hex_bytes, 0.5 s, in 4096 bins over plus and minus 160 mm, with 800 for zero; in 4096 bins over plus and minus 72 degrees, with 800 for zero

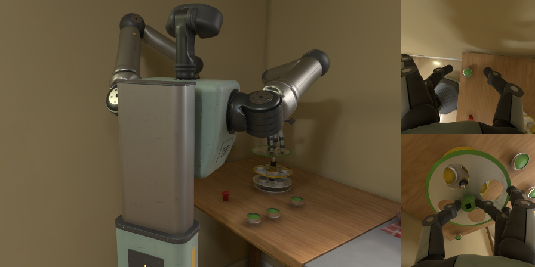R 324 378 1442, -1 100 0, 10 1 -99, 23, tips 0 -21 145, 23 78 145, 0 20 146, -23 79 145. L -109 283 1523, -29 87 40, 81 0 59, 59, tips 0 40 145, 23 -101 131, 0 -38 147, -23 -102 129. Base. Camera 582, 0 22 98, 100 -1 0

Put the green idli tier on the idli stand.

8CE78F8B27FA80D80AEE48008008008008008008008008008008008007FE8037FE80080080086C800800800800800800800800800800800800800800800
